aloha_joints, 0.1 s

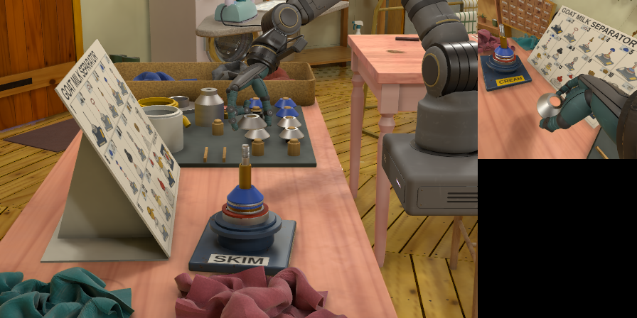R joints 72 42 86 119 -21 27 1, 458 119 954, -17 36 -92, 91 42 0, 36, tips 12 5 104, 12 71 105, 5 37 61. Torso joints 510. Base. Camera 466 1541 1343, 1 -95 -31, -100 -1 0
[1.258, 0.733, 1.508, 2.078, -0.370, 0.478, 0.014, 0.45, 0.012, 0.005, 0.104, 0.012, 0.071, 0.105, 0.005, 0.037, 0.061, 0.510, 0.000, 0.000, 0.000]

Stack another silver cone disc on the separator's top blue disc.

[0.994, 0.614, 1.428, 1.975, -0.328, 0.437, 0.169, 0.43, 0.012, 0.006, 0.104, 0.013, 0.071, 0.105, 0.005, 0.037, 0.061, 0.510, 0.000, 0.000, 0.000]
